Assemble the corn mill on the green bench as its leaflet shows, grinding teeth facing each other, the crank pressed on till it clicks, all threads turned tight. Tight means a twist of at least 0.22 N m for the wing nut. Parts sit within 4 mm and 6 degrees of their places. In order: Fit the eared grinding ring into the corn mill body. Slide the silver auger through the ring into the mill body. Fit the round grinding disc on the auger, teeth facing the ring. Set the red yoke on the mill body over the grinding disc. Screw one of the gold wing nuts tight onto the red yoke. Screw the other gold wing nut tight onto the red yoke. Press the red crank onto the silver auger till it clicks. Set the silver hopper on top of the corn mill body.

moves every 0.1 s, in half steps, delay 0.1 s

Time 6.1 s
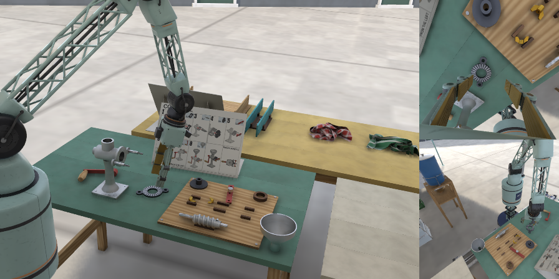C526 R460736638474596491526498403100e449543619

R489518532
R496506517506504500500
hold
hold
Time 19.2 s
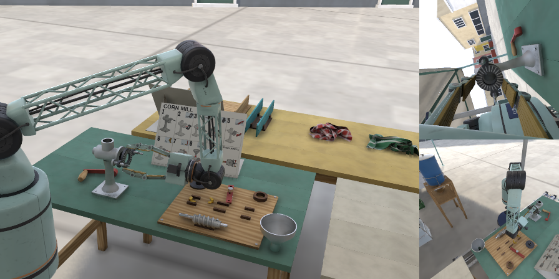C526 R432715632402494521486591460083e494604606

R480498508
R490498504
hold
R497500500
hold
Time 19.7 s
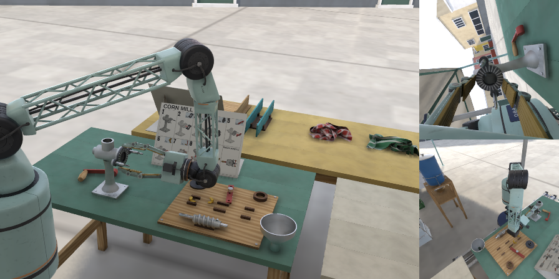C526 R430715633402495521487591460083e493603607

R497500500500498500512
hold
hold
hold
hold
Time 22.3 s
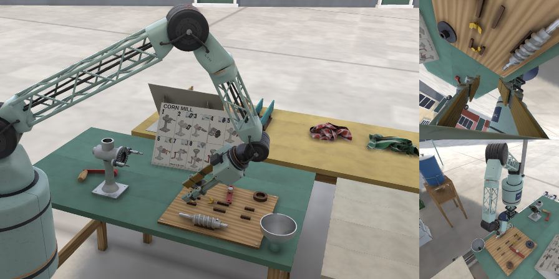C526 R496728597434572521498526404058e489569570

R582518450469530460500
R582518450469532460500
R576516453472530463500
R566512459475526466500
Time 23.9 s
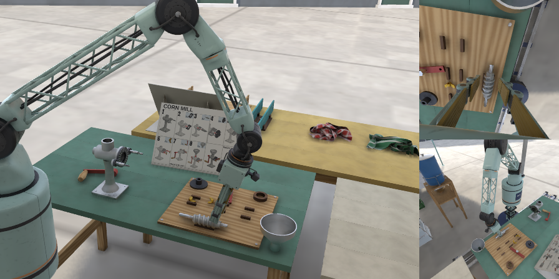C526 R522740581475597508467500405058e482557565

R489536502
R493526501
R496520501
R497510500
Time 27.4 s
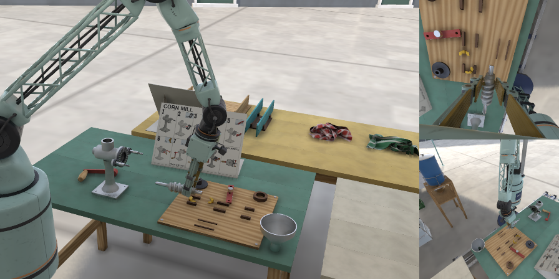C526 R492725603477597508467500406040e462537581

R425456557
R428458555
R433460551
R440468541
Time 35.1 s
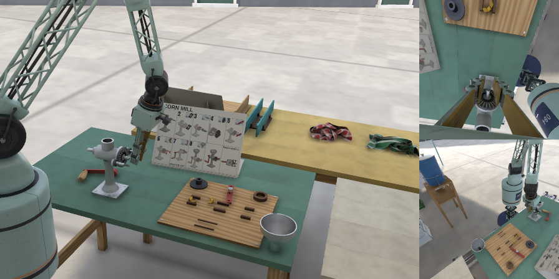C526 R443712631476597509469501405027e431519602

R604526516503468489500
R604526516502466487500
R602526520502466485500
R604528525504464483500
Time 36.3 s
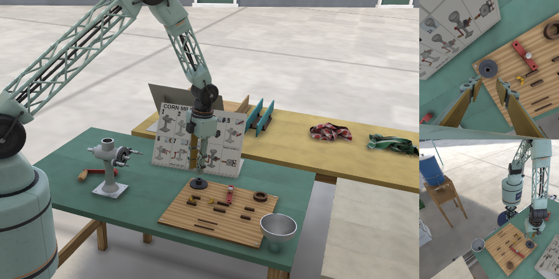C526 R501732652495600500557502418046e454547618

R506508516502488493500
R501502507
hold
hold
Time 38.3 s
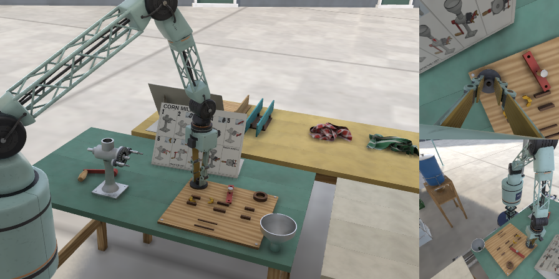C526 R503749657500600500566500425027e460559625

hold
hold
R500492500
R500482500
R500468500
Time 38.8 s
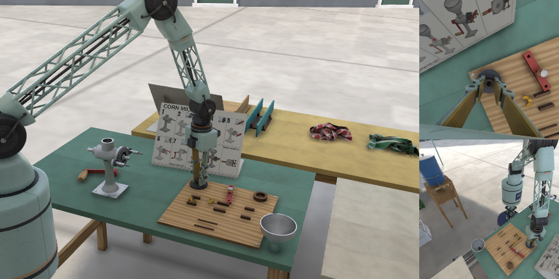C526 R503749656500600500566500425027e460559625

R500462500
R500464500
R500476500
R500488500
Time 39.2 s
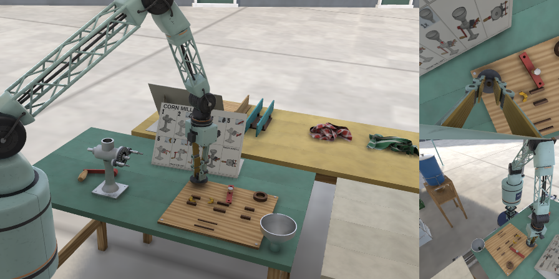C526 R503742656500600501566500425027e457554623

hold
R500498500
hold
R499496499
R489494494500500508500
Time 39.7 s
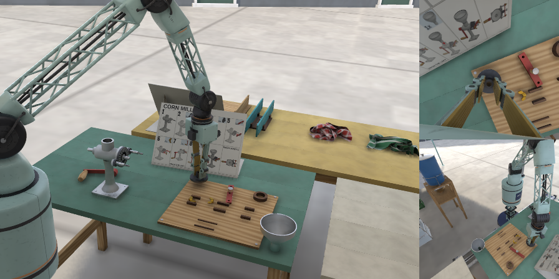C526 R503740656500600500566500425027e456553623

R478490488498500518500
R461482478497500532500
R447476472498502545500
R439472469499502555500
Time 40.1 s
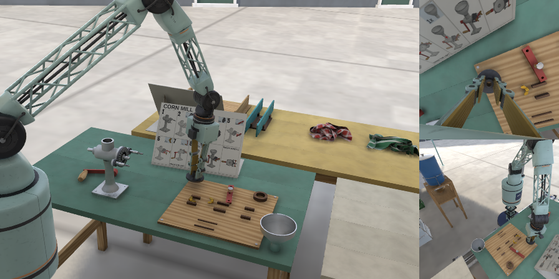C526 R498738654487599498565507424027e458553620

R436472466500500559500
R435472464503502560500
R434470463506504557500
R434470463512504557500
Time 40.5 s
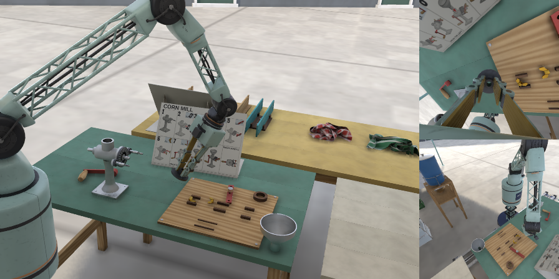C526 R485732646450586498557531424027e468562615

R435470467517506557500
R438472467521508556500
R439472466524508554500
R441472468526510552500
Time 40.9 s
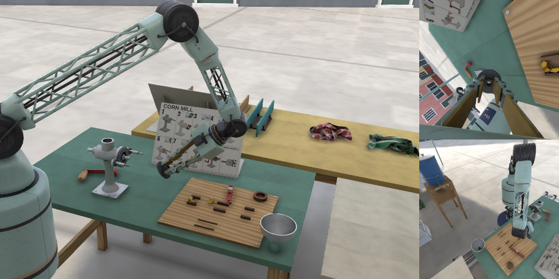C526 R470726639421561509537558427027e481574606

R442472469527512551500
R442472469529514549500
R443474470530514548500
R443478479526510541500
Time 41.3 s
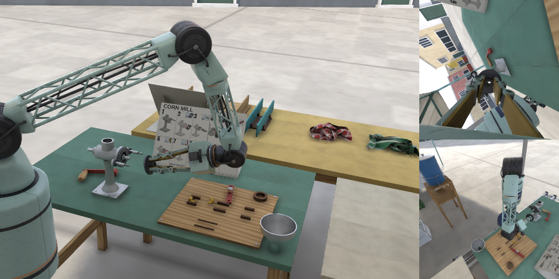C526 R457720632407527525506580440027e492588596

R445482488520506531500
R455490498511502517500
R469496504504500507500
R484500506
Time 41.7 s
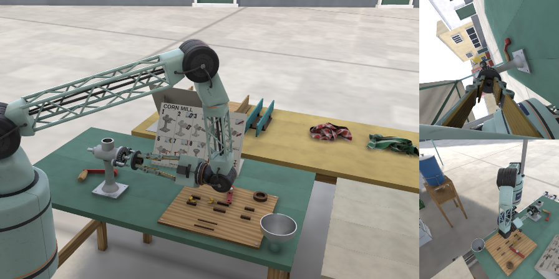C526 R446716629406501534484587453027e498601592

hold
hold
hold
R491498502
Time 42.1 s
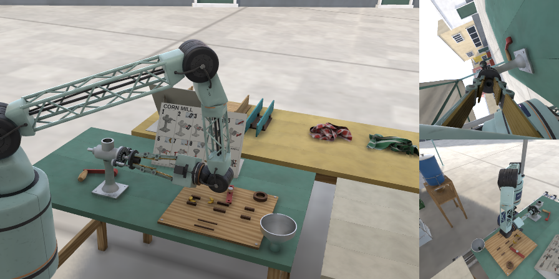C526 R444716630406501533484587453027e497601594

R483498505
R481498506
R486498505501500501500
R484498506
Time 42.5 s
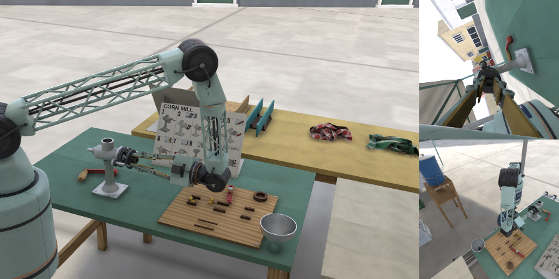C526 R441716631406500533484587453027e497600595

R481498506
R480498508
R480500508
R480500508
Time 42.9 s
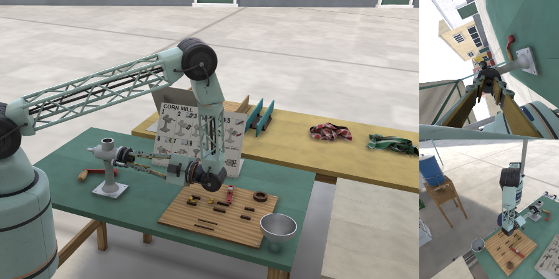C526 R437716632406500534483587453027e496600597

R483498505
R490498504
hold
hold
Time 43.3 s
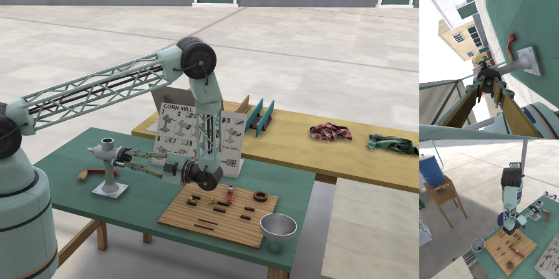C526 R434716634406500533484587453027e495599599

R497500500499500501513
hold
hold
hold
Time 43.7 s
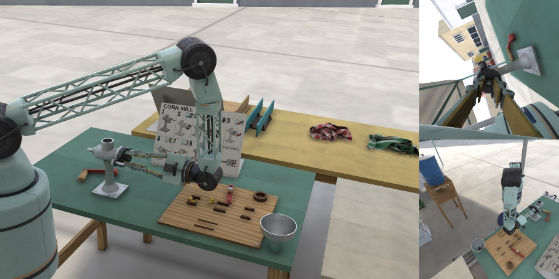C526 R434716633406500533483586453029e495600599

hold
hold
hold
hold
R513500496
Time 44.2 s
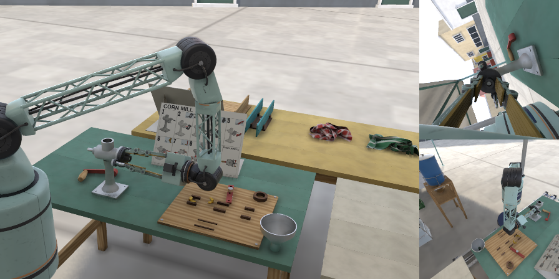C526 R433716634406500533483586453040e495600599

R527500491
R550500484500500497500
R570502479502500493500
R588510487502498479500
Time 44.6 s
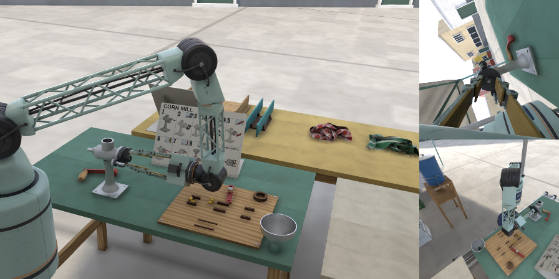C526 R440716632406501533484587453040e496600596

R596518499503494462500
R597520506504490451500
R600522509504490445500
R603524512504490442500
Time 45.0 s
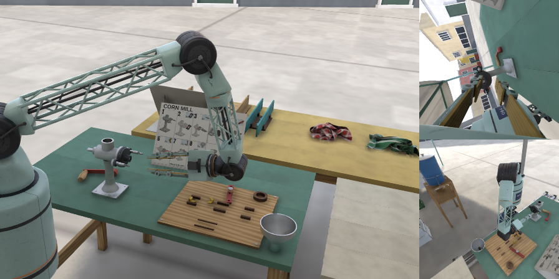C526 R460719630407522529507589455040e495592592

R601524510503490441500
R603524512501490439500
R603522512501488439500
R603522512499484439500
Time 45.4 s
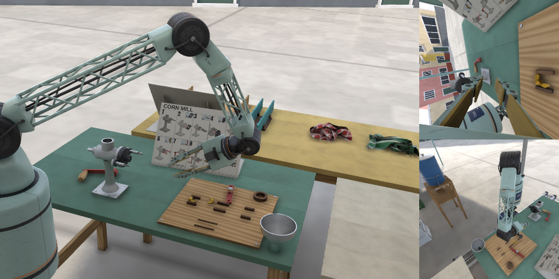C526 R483725632421557524546579460040e488577592

R603524512497482440500
R603524512494480440500
R604522510493480442500
R604522513491478440500
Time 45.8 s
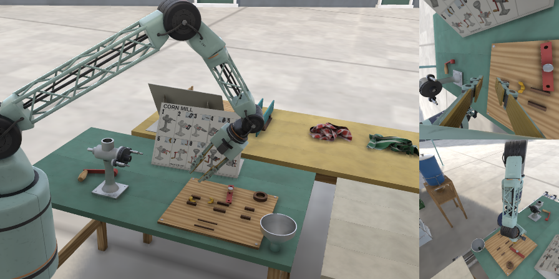C526 R505730634447584514578554468040e481567596

R604522510491478440500
R594518511491480446500
R582514509491482451500
R560510510493486460500
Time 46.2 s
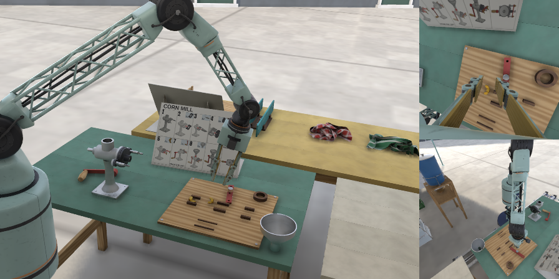C526 R528735637480598504596520480040e475561602

R536508507496492471500
R518504502
R504502502499498493500
hold
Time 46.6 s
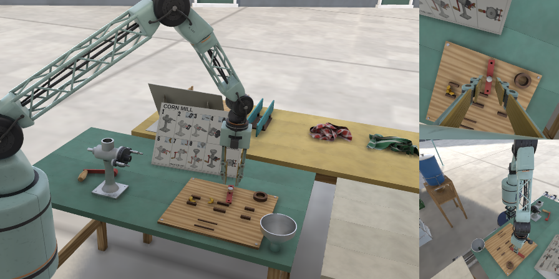C526 R537736638499600500599501487040e472559606

hold
R500510500
R500522500
R500540500
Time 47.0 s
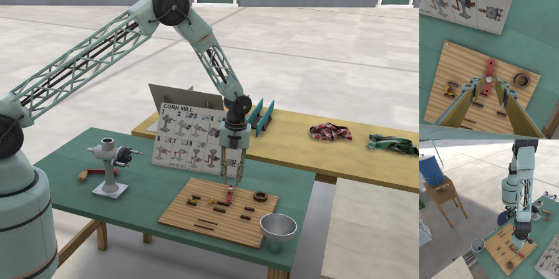C526 R537737638500600500599500487040e472559606

R500550500
R500548500
R500536500
R500528500
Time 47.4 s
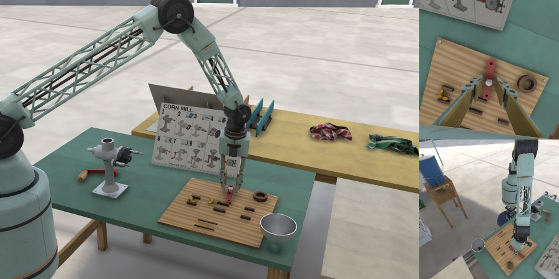C526 R537747638499600500599501487040e475566608

R500520500
R500512500
hold
hold
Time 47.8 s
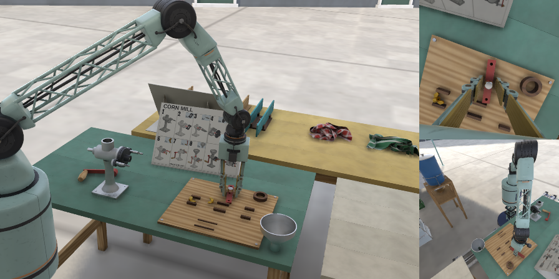C526 R537751638500600500599500487040e477569609

R500498500500500500460
hold
R500500500
hold
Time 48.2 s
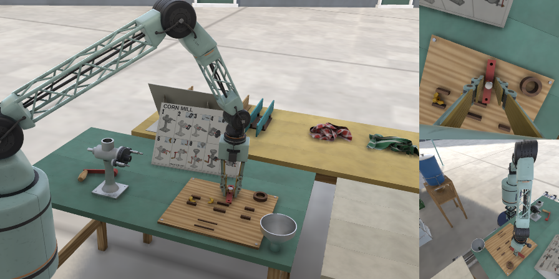C526 R537751638500600500599500487028e477569609

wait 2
R500500500
R500492500
R500482500
R500470500
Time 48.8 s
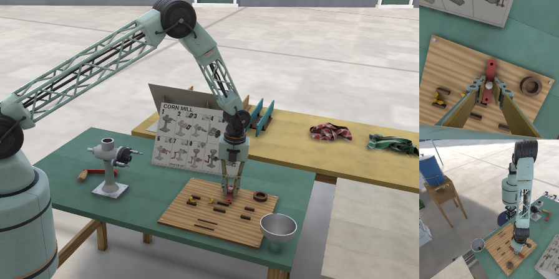C526 R537751638500600500599500487023e477569608

R500464500
R500466500
R500474500
R500488500
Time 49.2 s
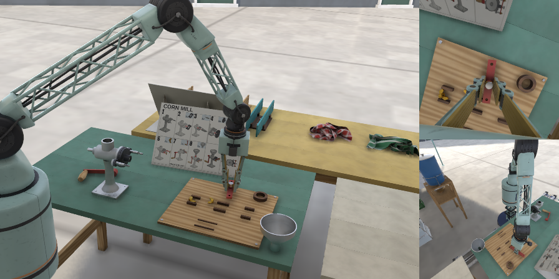C526 R537743638500600500599500487023e474563607

hold
hold
R489494499500500506500
R472490496499502514500
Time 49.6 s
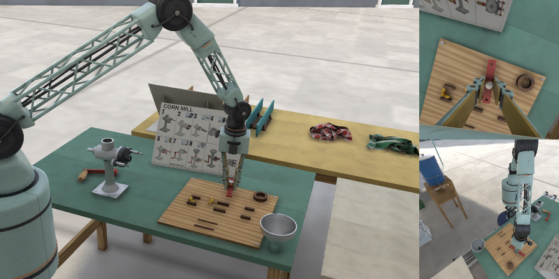C526 R537743638500600500599500487023e474563607

R448484491499504528500
R427478488500506541500
R410472487500506551500
R400468485502506558500
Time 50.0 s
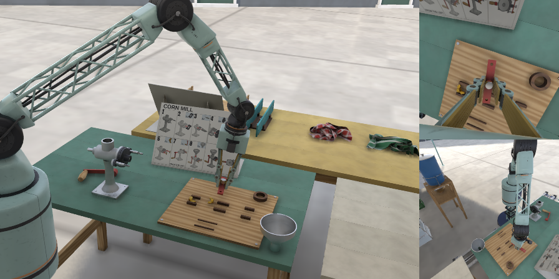C526 R526739636482598499597518485023e475564605

R397468485503508562500
R396468487504508564500
R396468487508508563500
R396468484511510563500
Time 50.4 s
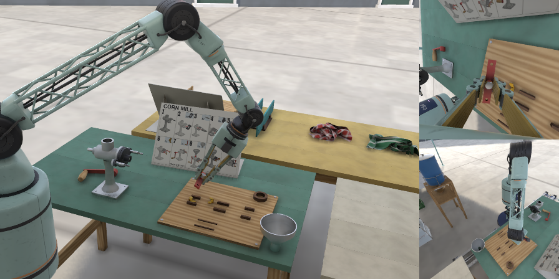C526 R504732633445583502582555481023e481571602

R397466483516512562500
R399466487518512562500
R400466485520512560500
R403468486523514558500
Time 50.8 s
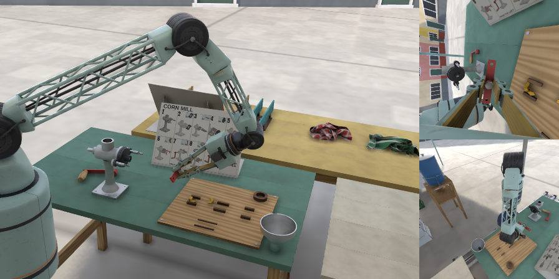C526 R481725630417553515551584483023e489582596

R403468486524514556500
R407468487523514555500
R417476492516510545500
R431482498511506530500
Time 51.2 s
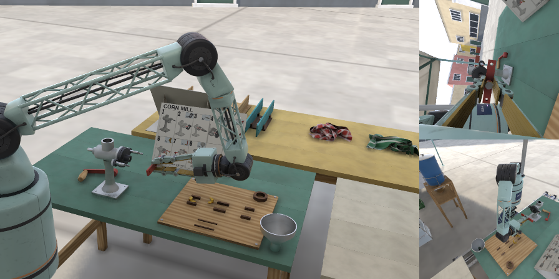C526 R460718628406515530514599495023e497596590

R447490505506502516500
R466496507
R483500505
hold
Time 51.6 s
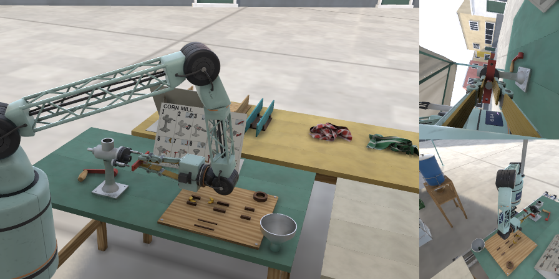C526 R448716628406499534499600501023e499602591

hold
hold
R494500503
R487500506
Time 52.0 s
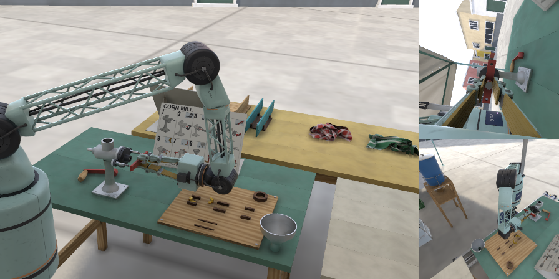C526 R447716628406500533500600500023e498602592

R487498506
R488498505
R487498504
R486500505
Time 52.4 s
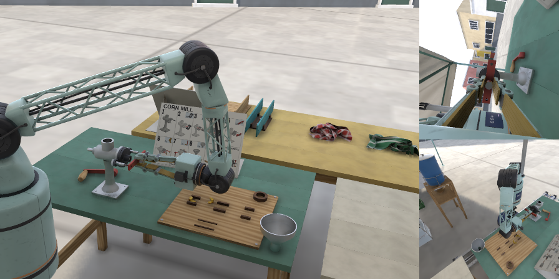C526 R444716630406499533500600500023e498601593

R484500504
R483498505
R484498506
R487500506
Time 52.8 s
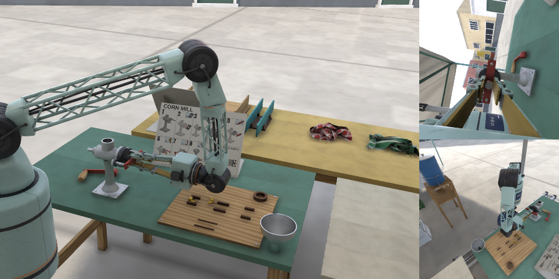C526 R441716631406499533499600500023e497601595

R493500504
hold
R497498500
hold
R497500500500500500513
hold
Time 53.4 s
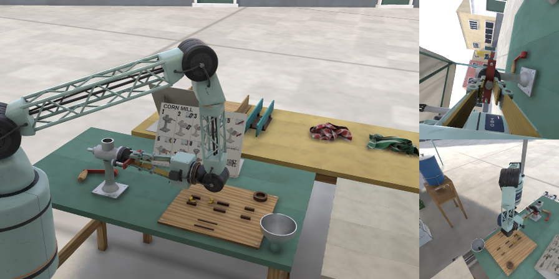C526 R440716631406500533500600500023e496600596

hold
hold
hold
hold
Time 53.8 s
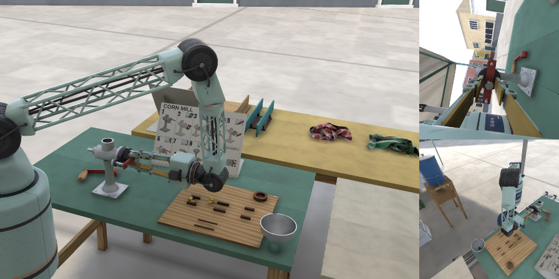C526 R439716631406500533500600500037e496600596

R513500496
R527500491
R543500485499498499500
R556502481497494494519
